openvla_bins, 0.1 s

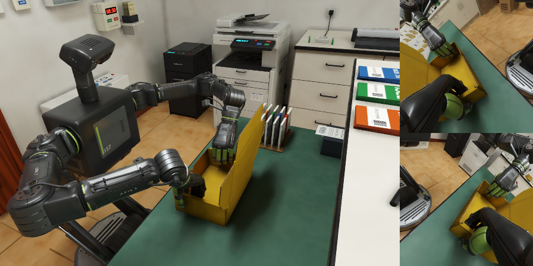R -45 208 844, 1 90 44, 38 -41 83, 16, tips 16 33 123, 21 64 125, 4 64 124, -13 63 121, -27 64 109. L 78 90 1028, 9 80 59, 42 -57 70, 10, tips 15 -39 123, 21 -64 125, 5 -65 124, -12 -65 122, -27 -65 109. Base. Camera 1460, -5 -85 -52

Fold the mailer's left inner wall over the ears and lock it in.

129 124 125 130 130 128 66 128 128 128 128 127 128 128 128 128 128 128 128 128 129 128 128 124 125 126 128 129 41 128 128 128 128 128 128 128 128 128 128 128 128 128 128 128 128 128 128
